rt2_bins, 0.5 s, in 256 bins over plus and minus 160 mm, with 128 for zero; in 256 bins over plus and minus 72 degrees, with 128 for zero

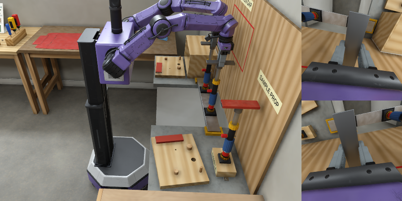R 620 -122 1173, 1 0 -100, 0 100 0, 35. L 617 119 1175, 0 0 -100, -1 100 0, 35. Base. Camera 283 -1321 1808, -2 80 -60, 100 4 1

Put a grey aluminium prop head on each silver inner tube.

0 128 128 121 128 128 128 254 129 128 121 128 128 128 254 128 128 128
